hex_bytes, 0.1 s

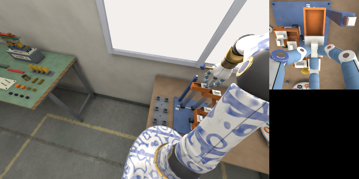R 424 494 376, -1 100 0, 70 1 71, 11, tips 0 -14 146, 12 8 146, -12 7 146. Base. Camera 815, 0 82 57, 100 0 0

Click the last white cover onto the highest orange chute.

8008007F9800800800E9B8007F180180F8088037F1808803800800800
